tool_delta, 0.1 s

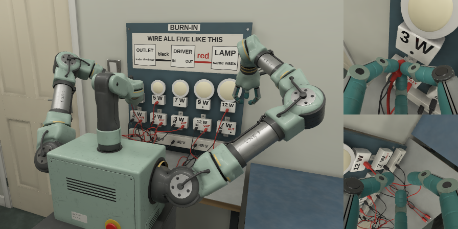R 305 210 961, 18 83 52, -26 56 -79, 23, tips 0 -19 147, 17 10 146, -17 10 147. L -193 296 1259, -15 44 89, 73 -56 40, 6, tips 0 8 143, 11 -5 145, -11 -5 145. Base. Camera 583, 1 28 96, 100 -2 0

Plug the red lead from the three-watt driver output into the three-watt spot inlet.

R500500500500500500499i500500500m501499499 L500502502499500500501t500496498i473505483m526507482
